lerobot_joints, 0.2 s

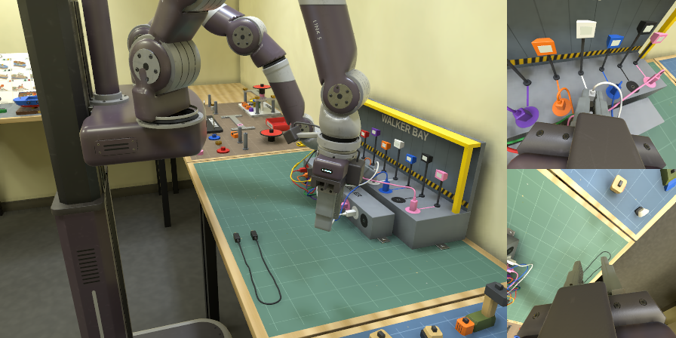R joints 43 30 18 113 0 23 1, 300 -413 180, -5 4 -100, -69 -72 0, 36. L joints -31 50 56 48 8 -31 -4, 583 -103 103, 75 -36 -55, -44 -90 0, 12. Torso joints 786. Base. Camera -3 -980 531, 26 89 -38, 96 -28 -1
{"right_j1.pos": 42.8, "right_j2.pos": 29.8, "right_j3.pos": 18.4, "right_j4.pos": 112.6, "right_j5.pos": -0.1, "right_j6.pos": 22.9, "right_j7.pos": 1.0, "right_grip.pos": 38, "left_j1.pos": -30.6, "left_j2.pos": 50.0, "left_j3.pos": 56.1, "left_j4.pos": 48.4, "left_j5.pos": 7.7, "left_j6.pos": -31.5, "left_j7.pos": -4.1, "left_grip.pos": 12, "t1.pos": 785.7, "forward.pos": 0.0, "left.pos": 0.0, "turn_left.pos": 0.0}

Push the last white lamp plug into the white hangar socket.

{"right_j1.pos": 42.8, "right_j2.pos": 30.0, "right_j3.pos": 18.3, "right_j4.pos": 112.3, "right_j5.pos": -0.2, "right_j6.pos": 23.2, "right_j7.pos": 1.1, "right_grip.pos": 38, "left_j1.pos": -30.6, "left_j2.pos": 52.3, "left_j3.pos": 55.1, "left_j4.pos": 47.1, "left_j5.pos": 7.9, "left_j6.pos": -30.4, "left_j7.pos": -4.2, "left_grip.pos": 0, "t1.pos": 785.1, "forward.pos": 0.0, "left.pos": 0.0, "turn_left.pos": 0.0}
